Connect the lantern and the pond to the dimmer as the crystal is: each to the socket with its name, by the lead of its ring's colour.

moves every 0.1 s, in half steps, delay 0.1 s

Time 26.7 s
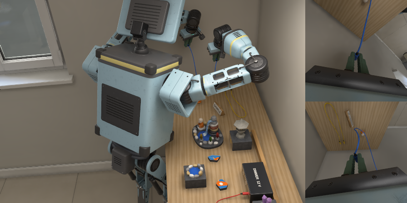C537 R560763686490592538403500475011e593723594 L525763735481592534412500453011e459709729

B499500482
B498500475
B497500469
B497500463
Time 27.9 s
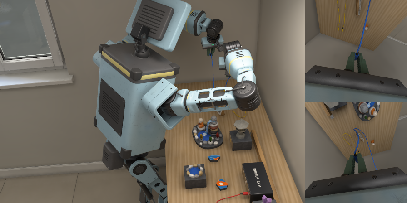C537 R573763642504592539401500511011e570723544 L557763700495592538401499487011e493709718

B493500420
L500500502500500498500 B493500418
B493500417
B493500415
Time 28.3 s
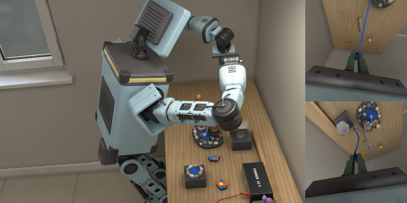C537 R571763612513592537406500535011e545723517 L570763672504592539401500511011e512709704

B493500415
B493501414
B492501415
B492500416
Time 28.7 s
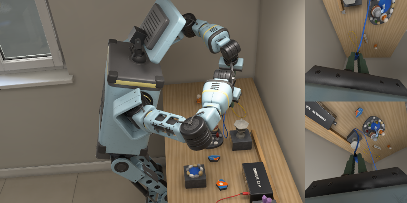C537 R562763581522592533418500557011e513723496 L576763639514592536407500536011e528709686

B493500417
B494500420
B494500423
R500502502498500500500 B493500427
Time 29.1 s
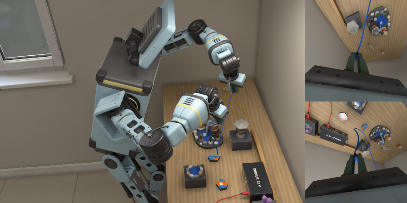C537 R546763554530592526435500576011e477723484 L574763607523592532418500558011e539709664

B494500430
B494500434
B495500439
R502500500 B495500445
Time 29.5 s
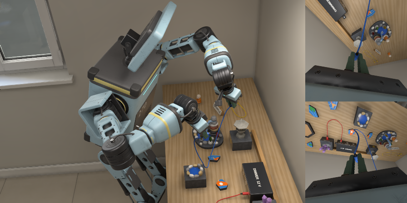C537 R527763535534592519452500588011e445723480 L566763580529592526433500574011e543709643

B496501450
B496500456
B497500462
B497500468
